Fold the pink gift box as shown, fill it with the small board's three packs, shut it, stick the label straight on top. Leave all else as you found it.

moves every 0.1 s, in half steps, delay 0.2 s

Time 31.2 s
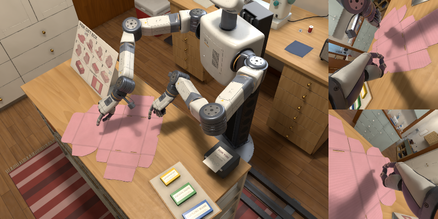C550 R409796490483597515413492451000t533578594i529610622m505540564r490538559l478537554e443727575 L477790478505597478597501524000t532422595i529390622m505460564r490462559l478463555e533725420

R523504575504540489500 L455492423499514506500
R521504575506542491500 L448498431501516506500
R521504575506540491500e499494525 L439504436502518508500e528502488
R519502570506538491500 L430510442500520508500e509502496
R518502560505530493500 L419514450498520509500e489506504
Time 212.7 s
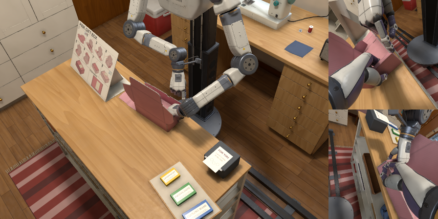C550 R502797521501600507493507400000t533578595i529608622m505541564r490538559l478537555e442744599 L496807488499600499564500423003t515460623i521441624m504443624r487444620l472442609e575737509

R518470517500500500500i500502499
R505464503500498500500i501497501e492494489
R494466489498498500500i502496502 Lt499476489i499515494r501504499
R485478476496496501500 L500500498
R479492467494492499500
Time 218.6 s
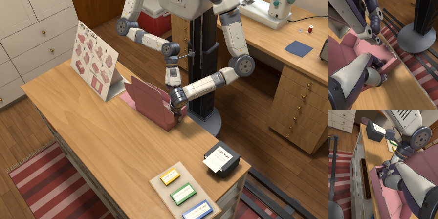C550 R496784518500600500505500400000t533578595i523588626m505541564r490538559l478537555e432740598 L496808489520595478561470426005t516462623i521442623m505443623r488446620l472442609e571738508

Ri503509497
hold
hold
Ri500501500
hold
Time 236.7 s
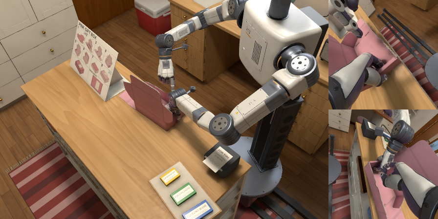C550 R487779526499600497500497400000t533578595i529610621m505541564r490538559l478537555e538742611 L495808490520596478560470426005t515462623i521442624m504443624r488447619l472442609e541732415

R455514551487534505500 L475500442500538498500
R455514553486536503500 L476502439500538498500t501476489m500506497
R455514551486536503500 L477502443498538498500
R457514551489534504500 L477502443498540500500t500476489
R460512546489530504500 L477500443498540500500
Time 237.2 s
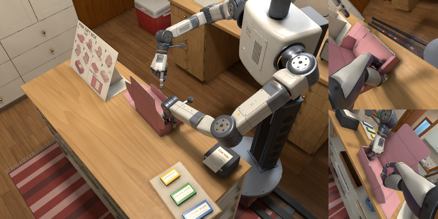C550 R477782538494599487471486405000t533578595i529610621m505541564r490538559l478537555e548740617 L489808477513596474537471412005t516462623i520440624m504443624r488448619l472442609e542729410

R469510539491526504500 L480500447498536498500
R477508529493520503500 L483500452498530498500
R487506515 L488500472500520500500
R495502505498504500500
hold
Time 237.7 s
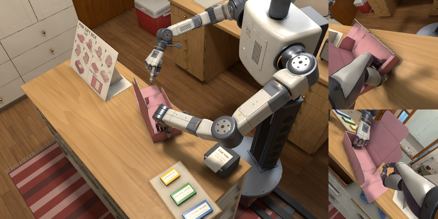C550 R467785548488597480449476417000t533578595i529610621m505541564r490538559l478537555e555742618 L484808464504595471508470405005t516462623i520440625m504443624r488448618l472442609e542728409

hold
hold
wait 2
R500498500
Lt499476489i500511496r500501500
hold
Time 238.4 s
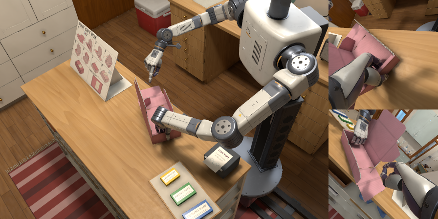C550 R467785549487597479448475418000t533578595i529610621m505541564r490538559l478537555e555742618 L483808462503596471505471404005t516462623i520440625m504443624r488448618l472442609e542728409

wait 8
Lt498477489
hold
L502502502498504498500
L507502503498510498500
L509500504498512500500
hold
hold
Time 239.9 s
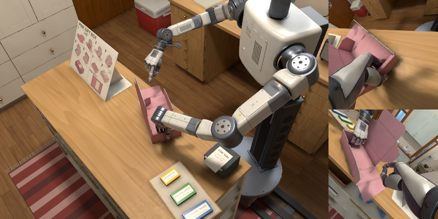C550 R467785549487597479448475418000t533578595i529610621m505541564r490538559l478537555e555742618 L483808463503595470502470405005t516462623i520440624m504443624r488449619l472442609e542728409

hold
L500502500500504498500
L500500500500508498500
L500500500498510500500
L500500500498512500500
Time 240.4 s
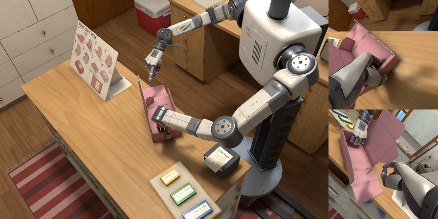C550 R467785549487597479448475418000t533578595i529610621m505541564r490538559l478537555e555742618 L484808463501596471498471404005t516462623i520440624m504443624r488449619l472442609e542728409

L502500500498512500500
L502500500498510500500t496476489i500512496m501507497r500498502
L500500500498506500500r500500501
hold
hold
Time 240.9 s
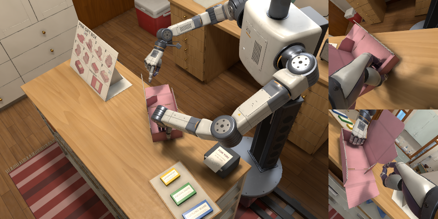C550 R467785549487597479448475418000t533578595i529610621m505541564r490538559l478537555e555742618 L484808463498595470490470405005t516462623i521440624m504443624r488448620l472442609e541728410

Lr500499501
hold
Lt497487495i500506498m500504498
Lt500501500i500501500m500501500r500501499
Lt500502500i500498500m500498500r500499499l500498500
Lt500504500i500496500m500495500r500496499l500495500
Lt499512500i500488501m500488501r500488501l500491500
Lt499515500i500485500m500488501l499487500
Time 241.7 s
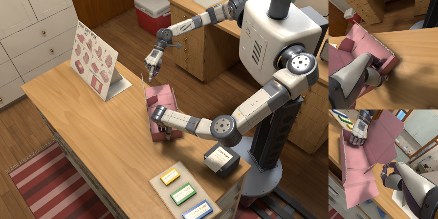C550 R467785549487597479448475418000t533578595i529610621m505541564r490538559l478537555e555742618 L484808463498595470489470405009t516465624i521438625m504442624r488447620l472440609e541728410

Lt499510500i500491500r500487501l500490500
Li500493501r499491501
hold
Li501494501
R495514497500502500500 L502486500t500502501i501490501m500496501r500496500l500497500e495486493
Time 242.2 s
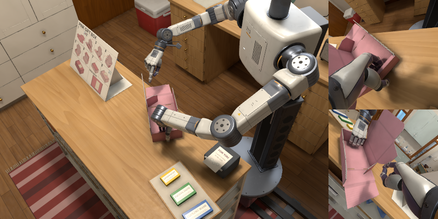C550 R467785549487597479448475418000t533578595i529610621m505541564r490538559l478537555e555742618 L484808463498595470489470405034t515478624i521428625m504429625r488430621l472427609e541728410

R488536490500508500500 L502456502i501489501
R482560483500510500500 L502424500t500502500i500496500
R480574479502508500500 L504402501i500505500
R484574479 L505410505504494499500t500509500i499499500m500492500r500492500l500492500
R488562482 L504436511510484500500t500508500
